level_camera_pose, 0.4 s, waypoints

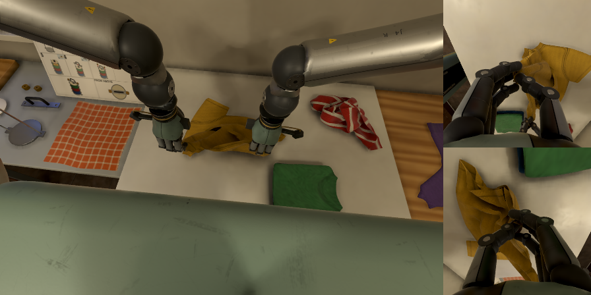R 121 569 278, -3 100 0, -18 0 -98, 0, tips 0 -3 145, 23 -5 143, 0 13 150, -23 -3 143. L -132 519 267, -1 100 0, 23 0 97, 1, tips 0 6 143, 23 -1 143, 0 -13 148, -23 -2 144. Base. Head 6 64. Camera 1496, 0 90 43, 100 0 0
R530642320497600500482500402000t500500500i500500500m500500500r500500500 L467630317499600500523500597001t500500500i500500500m500500500r500500500 B500500500 E500500

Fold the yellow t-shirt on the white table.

R531634320498600505483505402000t500514493m500481492r500499500 L466623319500600505522495597000t500490495m500514495
